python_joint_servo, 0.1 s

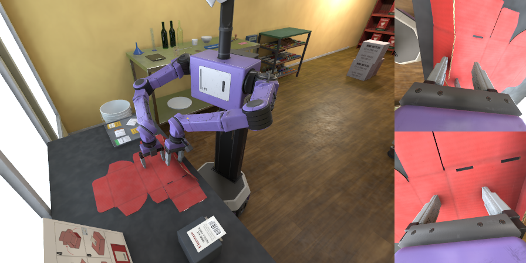R joints 69 29 92 87 -79 -97 17, 512 -94 15, 0 0 -100, -95 32 0, 94. L joints 96 25 68 104 -80 -75 -5, 477 31 75, 19 -7 -98, 93 -30 21, 56. Torso joints 765. Base. Camera 908 563 763, -60 -52 -61, -65 76 -2
right.servo_j([1.202, 0.509, 1.605, 1.515, -1.372, -1.687, 0.290])
right.gripper.move(0.094)
left.servo_j([1.668, 0.437, 1.179, 1.811, -1.395, -1.308, -0.088])
left.gripper.move(0.056)
torso.move(0.765)
base.move(0.000, 0.000, 0.000)

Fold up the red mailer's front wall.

right.servo_j([1.182, 0.499, 1.597, 1.493, -1.397, -1.666, 0.265])
left.servo_j([1.683, 0.506, 1.154, 1.963, -1.444, -1.317, 0.007])
left.gripper.move(0.036)
